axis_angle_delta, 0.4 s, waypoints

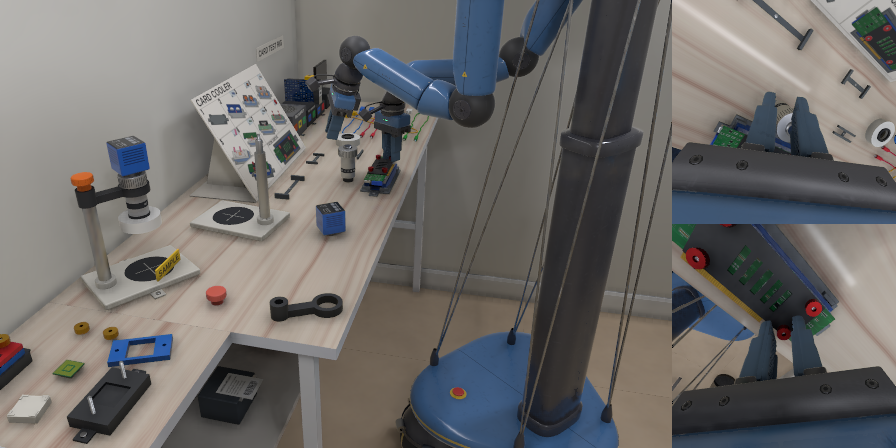R 402 150 61, 0 0 -100, 100 9 0, 20. L 431 330 159, 32 11 -94, 86 -45 24, 20. Base. Camera -806 1163 646, 74 -50 -45, -57 -82 -2

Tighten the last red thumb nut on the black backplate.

right position: 0.0 0.0 0.2; gripper: 2.7
left position: -0.3 0.4 0.1; rotation: -0.05 -1.00 0.00 0.7; gripper: 6.0
base: 0.0 0.0 0.0
